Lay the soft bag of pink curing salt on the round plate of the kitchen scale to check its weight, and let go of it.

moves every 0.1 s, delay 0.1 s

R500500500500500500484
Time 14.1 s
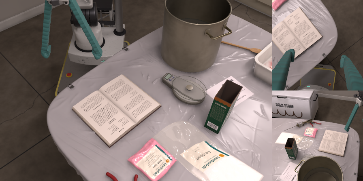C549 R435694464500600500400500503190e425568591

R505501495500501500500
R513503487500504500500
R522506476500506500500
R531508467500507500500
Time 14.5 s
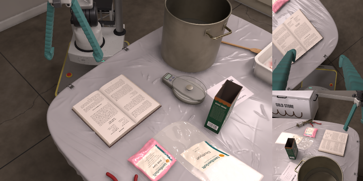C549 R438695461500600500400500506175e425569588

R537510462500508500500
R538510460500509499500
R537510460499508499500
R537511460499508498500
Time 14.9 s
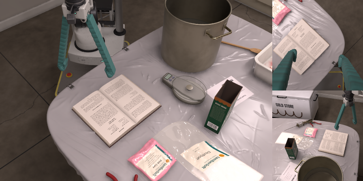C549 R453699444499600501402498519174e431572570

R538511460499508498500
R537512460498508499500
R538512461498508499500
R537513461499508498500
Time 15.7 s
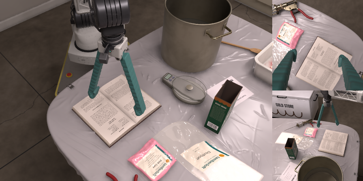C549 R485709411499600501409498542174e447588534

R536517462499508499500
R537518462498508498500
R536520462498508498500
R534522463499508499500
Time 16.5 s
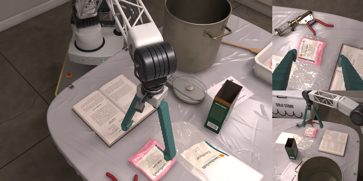C549 R514728379499600501422498563174e467616499

R511525488498507499500
R506520494499506499500
R503512498499504499500
hold
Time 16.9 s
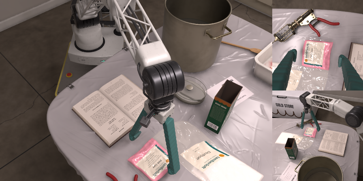C549 R519739374499600501429499570174e472624493

hold
hold
hold
R501509500
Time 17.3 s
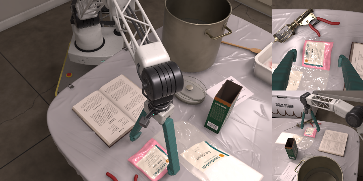C549 R519739374500600500429500571174e471623493

R502518499
R502524499
R502524500500500500488
R501521500
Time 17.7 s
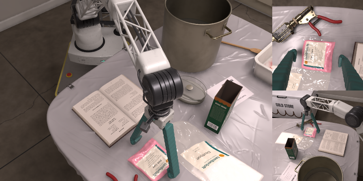C549 R519747374500600500429500571174e472624492

R500516500500500500460
R500510500500500500460
R500508500500500500460
R500504500500500500460
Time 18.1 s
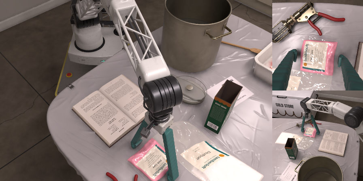C549 R520753374500600500429500571167e473626491

R499501500500500500460
R500502500500500500460
R500502500500500500490
R500503500500500500466
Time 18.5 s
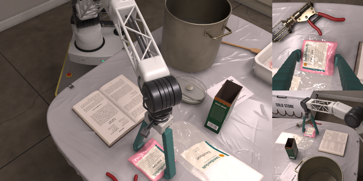C549 R520753374500600500429500571139e472625491

hold
hold
hold
hold
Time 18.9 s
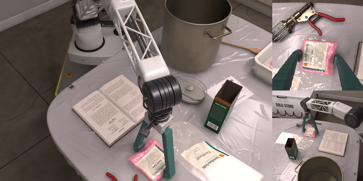C549 R520753374500600500429500571136e472625491

hold
hold
R500504500500500500490
R500502500499500499490
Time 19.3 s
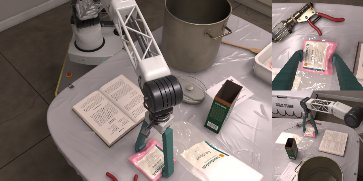C549 R520752374499600501429499571120e473626491

R500499500499500499490
R500493500500500500490
R500486500500500500490
R500478500500500500490
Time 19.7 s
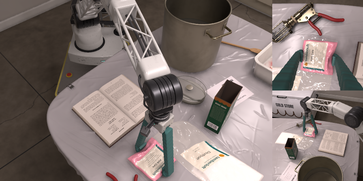C549 R520750374500600500429499571119e472626492

R499473500500500500490
R500473500500500500490
R500475500500500500490
R500485500
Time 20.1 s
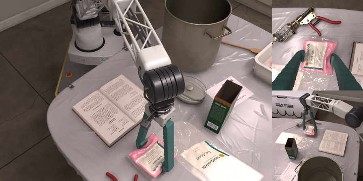C549 R520740374500600500429500571108e472624492

hold
hold
R500498501500500500495
R500497502
R504493509
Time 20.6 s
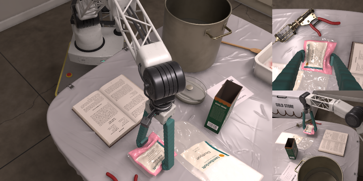C549 R520738374500600500429500571106e472624493

R509489517
R514485528
R518485535
R522487543
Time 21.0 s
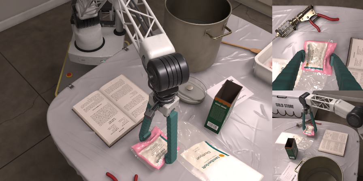C549 R523735381500600500429500571106e473619499

R524489548
R525492550
R525495550
R526497550
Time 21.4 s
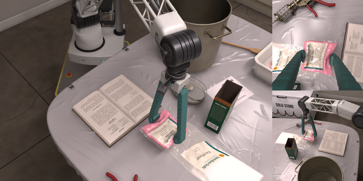C549 R533731400499600499429500571106e475607514

R525498550
R525498550
R526498551
R526497551
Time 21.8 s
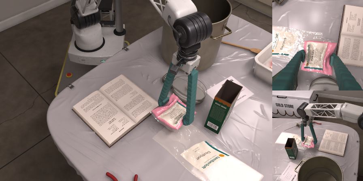C549 R545731421499600499429500571106e478598528

R525498550
R525499550
R525499550
R523500546
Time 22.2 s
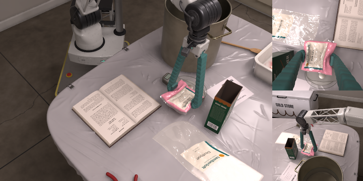C549 R556731443499600499429500571106e480592541

R521502540
R516506532
R512509524
R507510514
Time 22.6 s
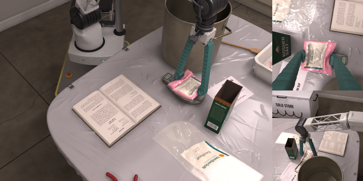C549 R565733460499600499429500571106e482589551

R503509506
R500506501
hold
hold
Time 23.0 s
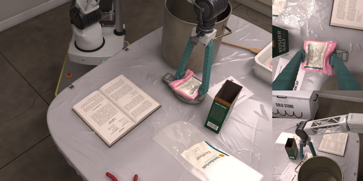C549 R567737463500600500429500571106e483589551

R500501500499500500540
R500503500499500500540
R500502500500500500540
R500500500500500500540
